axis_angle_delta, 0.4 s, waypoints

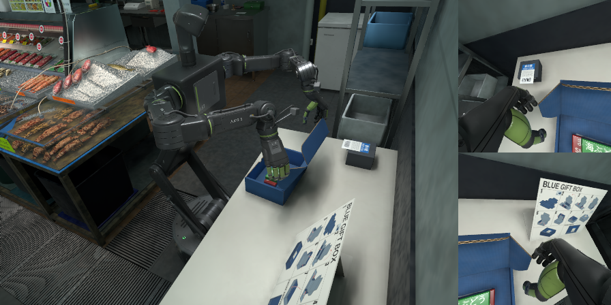R 510 -160 226, -18 30 -94, 74 -59 -33, 47, tips 15 17 124, 21 80 125, 4 76 125, -13 77 122, -28 79 109. L 511 176 225, -18 -30 -94, -74 -58 33, 47, tips 15 -16 125, 21 -81 125, 4 -76 126, -12 -77 122, -28 -79 109. Base. Camera 812 -859 870, -47 65 -60, 84 54 -7

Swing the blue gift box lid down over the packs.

right position: -0.1 -0.2 0.1; rotation: 0.33 0.46 0.83 0.4; gripper: 4.5; thumb: 0.0 0.0 0.0; index: 0.0 -0.3 0.1; middle: 0.0 0.0 0.0; ring: 0.0 0.1 0.0; little: 0.0 -0.1 0.1
left position: -0.2 0.2 0.1; rotation: 0.06 0.60 -0.80 0.4; gripper: 4.6; thumb: 0.0 0.1 0.0; index: 0.0 0.4 0.0; middle: 0.0 0.0 0.0; ring: 0.0 0.0 0.0; little: 0.0 0.1 0.0
base: 0.0 0.0 0.0
